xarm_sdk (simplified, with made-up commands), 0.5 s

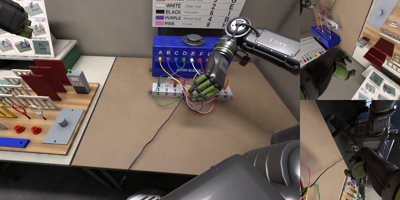R 311 -303 180, 25 59 -77, -89 45 6, 14, tips 15 26 125, 15 68 125, 6 43 74, -10 40 66, -21 39 59. L 664 137 333, 81 2 -59, 38 75 54, 14, tips 15 -26 124, 15 -68 126, 6 -43 74, -10 -40 66, -21 -39 60. Base. Head -26 49. Camera 93 -36 508, 59 -29 -75, -44 -90 0
right.set_servo_cartesian([310.8, -303.0, 179.8, 175.6, 39.7, -119.6])
right.set_gripper_position(124)
right.move_thumb(15.4, 26.5, 124.8)
right.move_index(15.4, 68.0, 125.5)
right.move_middle(6.1, 43.1, 74.3)
right.move_ring(-9.9, 40.0, 65.8)
right.move_little(-21.0, 38.6, 59.3)
left.set_servo_cartesian([663.8, 137.2, 332.8, 137.6, 36.7, 124.5])
left.set_gripper_position(127)
left.move_thumb(15.1, -26.1, 124.2)
left.move_index(15.2, -67.6, 125.5)
left.move_middle(6.2, -43.2, 74.0)
left.move_ring(-9.5, -40.0, 65.8)
left.move_little(-21.4, -38.8, 59.8)
base.move(0.0, 0.0, 0.0)
head.move(-25.9, 48.8)

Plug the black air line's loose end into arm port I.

right.set_servo_cartesian([298.0, -215.6, 138.8, 178.8, 34.5, -97.4])
right.set_gripper_position(127)
right.move_thumb(15.5, 26.5, 124.8)
right.move_index(15.5, 67.3, 125.7)
right.move_middle(6.0, 43.3, 74.5)
right.move_ring(-10.0, 40.0, 65.9)
right.move_little(-20.7, 38.6, 59.3)
left.set_servo_cartesian([663.6, 137.1, 332.8, 137.6, 36.7, 124.4])
left.set_gripper_position(124)
left.move_thumb(15.9, -25.4, 124.4)
left.move_index(15.1, -67.9, 125.3)
left.move_middle(6.3, -43.2, 74.1)
left.move_ring(-9.6, -40.0, 65.7)
left.move_little(-21.4, -38.8, 59.6)
head.move(-25.8, 48.8)
